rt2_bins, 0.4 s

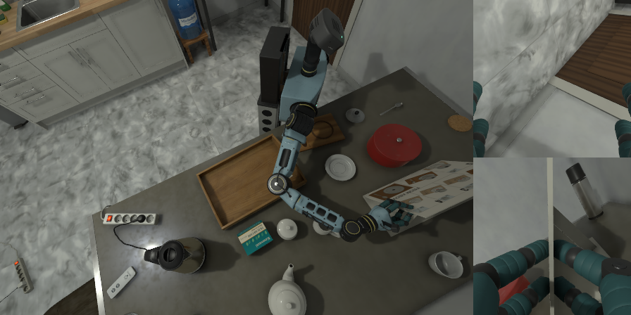R 506 -468 938, 78 63 0, 54 -67 -50, 0, tips 19 -8 130, 19 6 130, -19 6 131, -19 -8 131. L 80 567 466, -8 77 -63, -24 60 76, 112, tips 19 66 131, 19 -66 131, -19 -66 131, -19 66 131. Base. Camera 70 -780 1781, -24 36 -90, 94 32 -13

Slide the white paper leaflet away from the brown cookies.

0 147 147 128 128 128 122 255 128 128 128 128 128 128 128 128 128 128 128 128 128 128 128 128 128 128 0 128 128 128 128 128 128 128 128 128 128 128 128 128 128 128
